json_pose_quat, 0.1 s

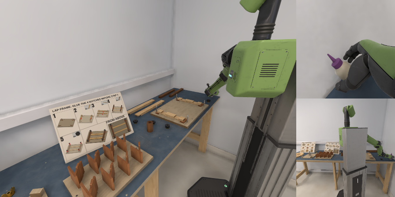R -48 -831 63, 9 -93 -35, -100 -10 -1, 65, tips 15 6 124, 24 87 126, 7 87 125, -10 40 66. Base. Camera 425 678 567, 15 -92 -37, -99 -16 -3
{"arm": {"position": [-0.048, -0.831, 0.063], "rotation": [0.380, 0.608, -0.553, 0.424], "gripper": 0.065, "thumb": [0.015, 0.006, 0.124], "index": [0.024, 0.087, 0.126], "middle": [0.007, 0.087, 0.125], "ring": [-0.010, 0.040, 0.066]}, "base": [0.000, 0.000, 0.000]}

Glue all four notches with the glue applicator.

{"arm": {"position": [-0.048, -0.832, 0.046], "rotation": [0.384, 0.608, -0.549, 0.426], "gripper": 0.066, "ring": [-0.010, 0.040, 0.065]}}
